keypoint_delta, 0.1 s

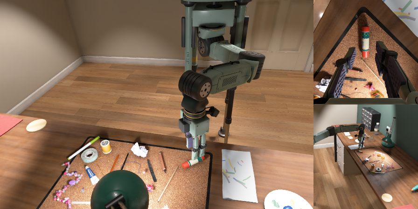R 77 555 512, 0 100 0, 42 1 -91, 40. Camera 636, -5 58 81, 100 8 0

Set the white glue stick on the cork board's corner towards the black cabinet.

R498460500501501500501501500
